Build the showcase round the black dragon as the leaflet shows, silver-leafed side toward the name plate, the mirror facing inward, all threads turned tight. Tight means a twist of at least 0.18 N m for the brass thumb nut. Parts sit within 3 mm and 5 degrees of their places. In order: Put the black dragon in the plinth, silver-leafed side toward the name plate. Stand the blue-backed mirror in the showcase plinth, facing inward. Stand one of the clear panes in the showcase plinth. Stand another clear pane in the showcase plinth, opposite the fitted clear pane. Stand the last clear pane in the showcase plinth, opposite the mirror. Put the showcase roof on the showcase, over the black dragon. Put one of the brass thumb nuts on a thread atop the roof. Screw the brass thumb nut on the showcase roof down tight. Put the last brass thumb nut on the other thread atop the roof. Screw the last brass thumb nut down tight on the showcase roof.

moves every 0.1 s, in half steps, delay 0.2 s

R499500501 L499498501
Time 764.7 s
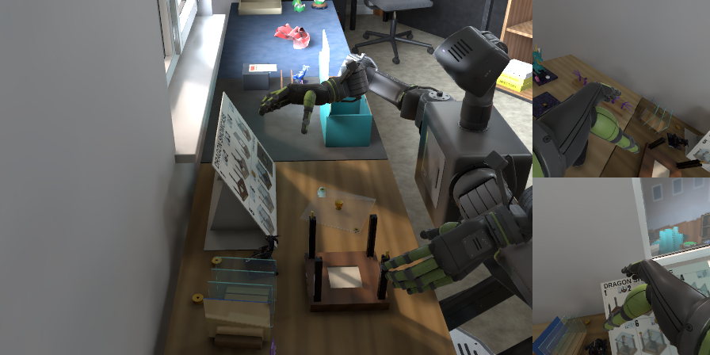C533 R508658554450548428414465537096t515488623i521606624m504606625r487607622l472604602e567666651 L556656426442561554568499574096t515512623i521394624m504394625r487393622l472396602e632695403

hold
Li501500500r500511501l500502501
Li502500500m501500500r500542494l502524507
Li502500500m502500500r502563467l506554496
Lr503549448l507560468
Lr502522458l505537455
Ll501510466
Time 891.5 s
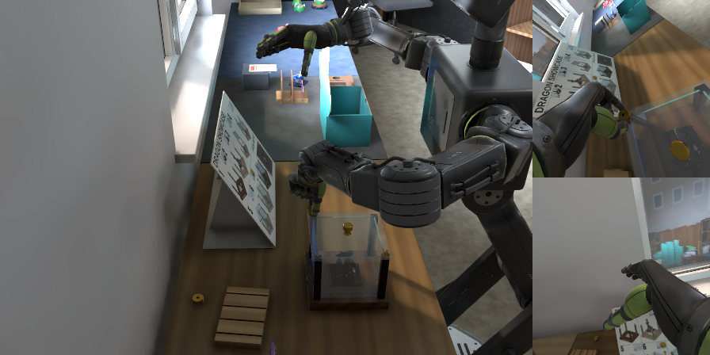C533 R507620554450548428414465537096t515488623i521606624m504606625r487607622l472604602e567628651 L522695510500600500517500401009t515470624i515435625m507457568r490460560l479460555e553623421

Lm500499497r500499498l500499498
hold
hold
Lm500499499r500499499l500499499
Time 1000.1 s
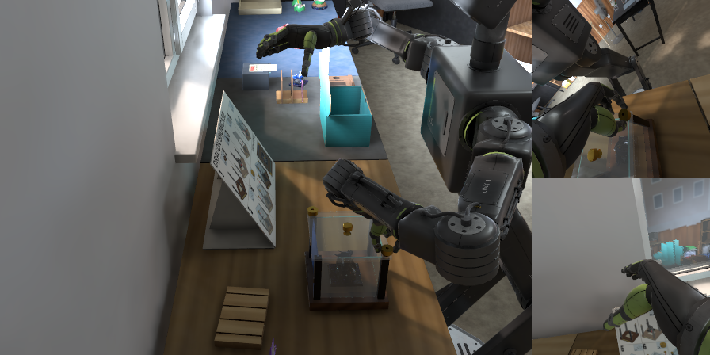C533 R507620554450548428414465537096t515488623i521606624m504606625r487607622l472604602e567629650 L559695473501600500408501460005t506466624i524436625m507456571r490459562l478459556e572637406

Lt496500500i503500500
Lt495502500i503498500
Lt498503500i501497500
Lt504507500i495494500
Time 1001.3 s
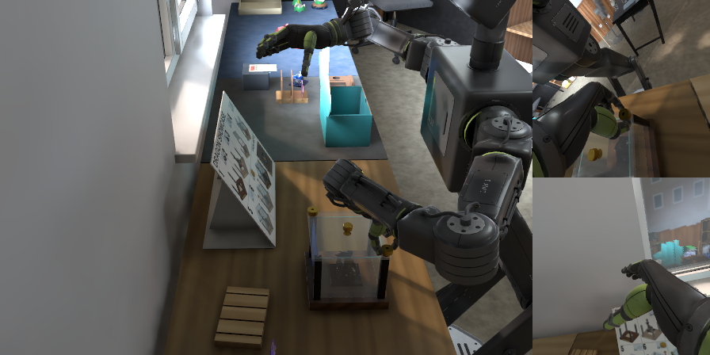C533 R507620554450548428414465537096t515488623i521606624m504606625r487607622l472604602e567629650 L559696474501600500408501460010t516470624i515434625m507456571r490459562l478459556e572637406

Lt497486496i503514496
Lt497485496i505514496
Lt497484496i505515496
Lt498483496i505515495
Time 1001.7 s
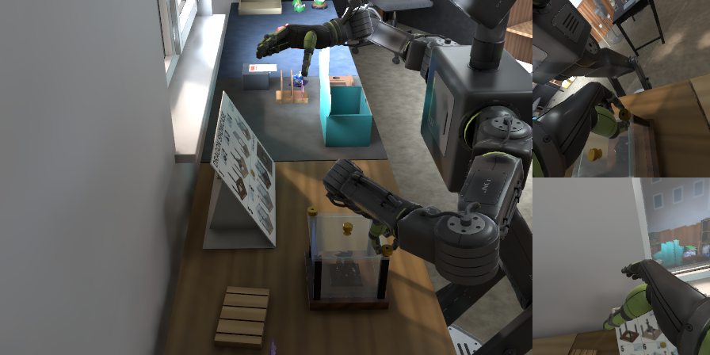C533 R507620554450548428414465537096t515488623i521606624m504606625r487607622l472604602e567629650 L559695474501600500408501460009t512469624i518434626m507456571r490459562l478459556e572637406

Li503516496
Lt501483497
Li498515496
Lt496499500i502502499
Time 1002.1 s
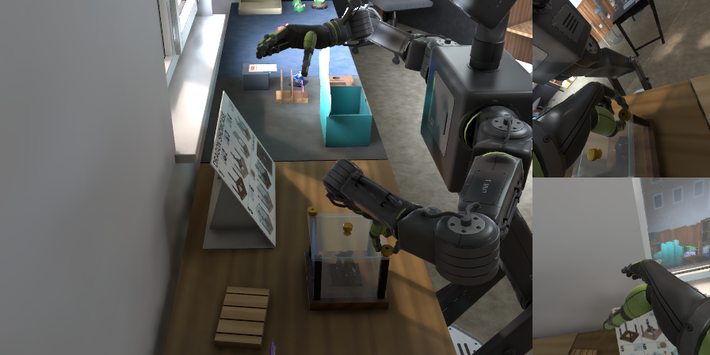C533 R507620554450548428414465537096t515488623i521606624m504606625r487607622l472604602e567629650 L559696474501600500408501460004t505465623i526437626m507456571r490459562l478459556e572637406

Lt495501500i505499499
L501500501t496502500i504498500
Lt501505500i498495500
Lt509508500i491493500
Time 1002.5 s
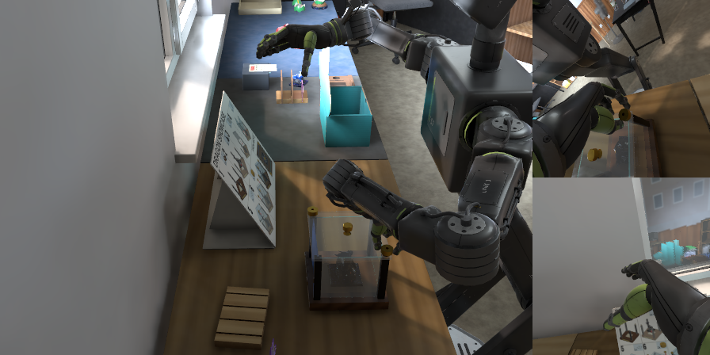C533 R507620554450548428414465537096t515488623i521606624m504606625r487607622l472604602e567629650 L559696474501600500408501460003t499464624i531438625m507456571r490459562l478459556e572637406

Lt515508500i485493500
Lt515505500i487496500
Lt509498499i493502499
Lt504490498i499510498
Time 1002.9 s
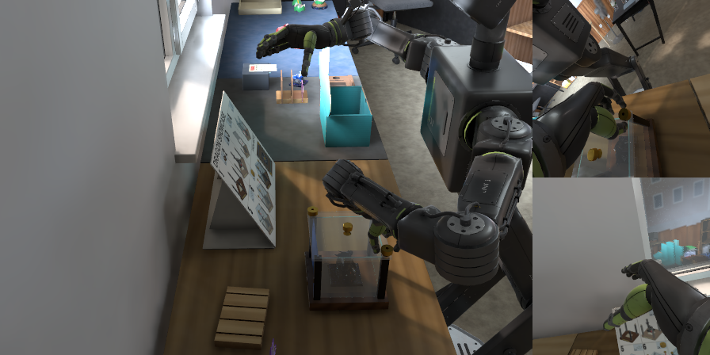C533 R507620554450548428414465537096t515488623i521606624m504606625r487607622l472604602e567629650 L559696474501600500408501460014t511472624i519430625m507456571r490459562l478459556e572637406

Lt501485497i502515498
Lt498486497i502514497
Lt497487497i502514497
Lt497487496i503514496
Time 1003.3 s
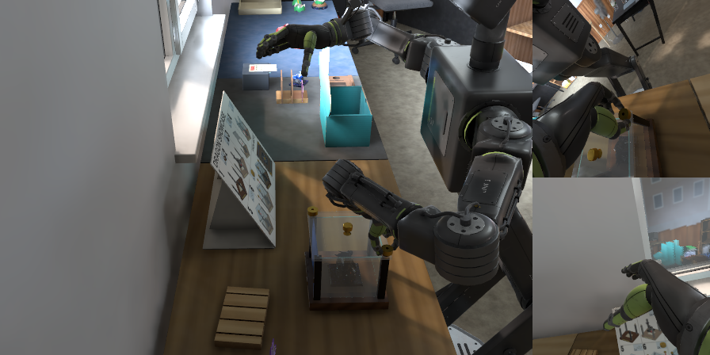C533 R507620554450548428414465537096t515488623i521606624m504606625r487607622l472604602e567629650 L559696474501600500408501460010t516469624i515434625m507456571r490459562l478459556e572637406

Lt497486496i504514496
Lt497485496i504515496
Lt498484497i504515496
Lt499483497i504516496
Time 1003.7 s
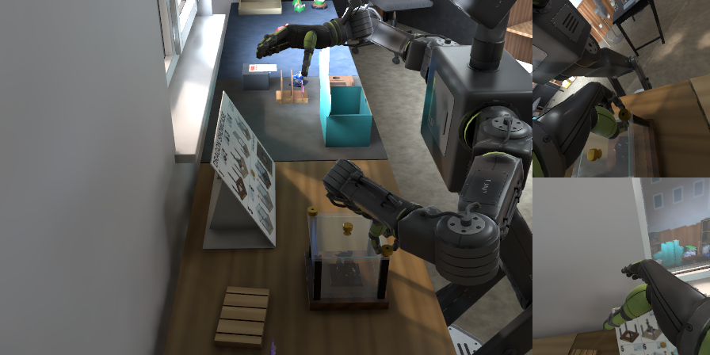C533 R507620554450548428414465537096t515488623i521606624m504606625r487607622l472604602e567629650 L559696474501600500408501460009t511469624i518434625m507456571r490459562l478459556e572637406

Lt500483497
Lt502483497i500516496
Lt497497500i503503500
Lt496500500i504500500
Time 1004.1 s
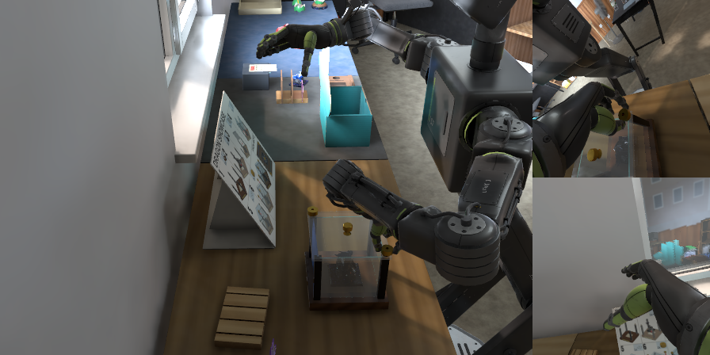C533 R507620554450548428414465537096t515488623i521606624m504606625r487607622l472604602e567629650 L559696473501600500408501460002t503464624i527438626m507456571r490459562l478459556e572637406

Lt496502500i504498500
Lt499504499i500496499
Lt506507500i494493500
Lt513508500i487492500
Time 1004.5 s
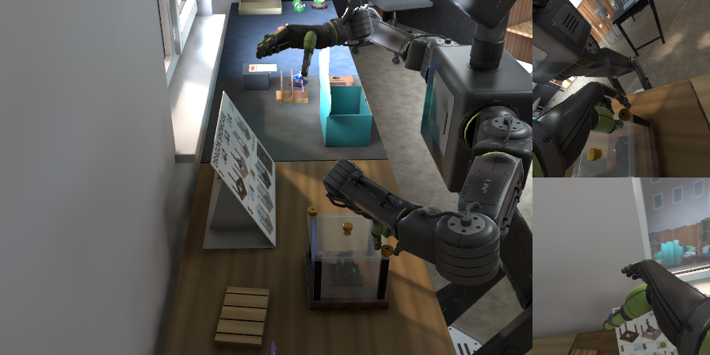C533 R507620554450548428414465537096t515488623i521606624m504606625r487607622l472604602e567629650 L559696474501600500408501460003t499465624i531438626m507456571r490459562l478459556e572637406

Lt515507500i485495500
Lt511501499i490500499
Lt506494499i497507499
Lt502487498i501514498
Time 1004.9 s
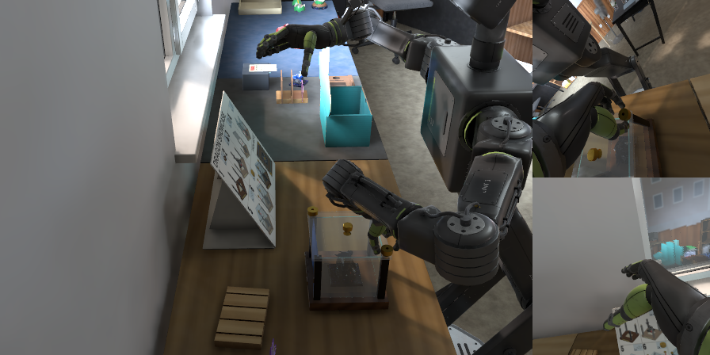C533 R507620554450548428414465537096t515488623i521606624m504606625r487607622l472604602e567629650 L559696474501600500408501460015t513473624i516430625m507456571r490459562l478459556e572637406

Lt501485497i502515497
Lt497487497
Lt497487496i503514496
Lt497486496i504514496
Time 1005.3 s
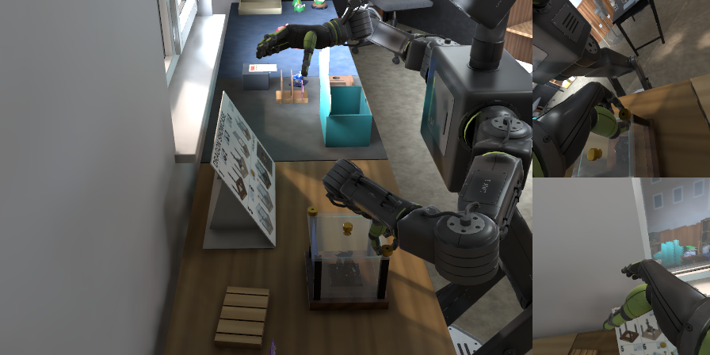C533 R507620554450548428414465537096t515488623i521606624m504606625r487607622l472604602e567629650 L559696474501600500408501460009t515469624i515434625m507456571r490459562l478459556e572637406

Lt497485496i505514496
Lt497484497i504515496
Lt498483497i503515496
Lt500483497i502516496
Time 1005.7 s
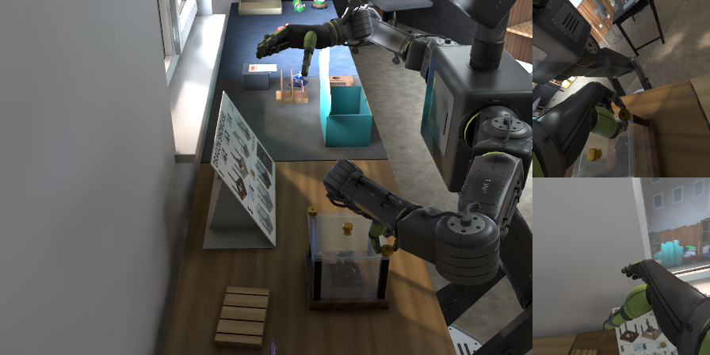C533 R507620554450548428414465537096t515488623i521606624m504606625r487607622l472604602e567629650 L559696474501600500408501460008t510468624i520434625m507456571r490459562l478459556e572637406

Lt502483497i501516496
hold
Lt497499500i504501500
Lt495502500i504498500
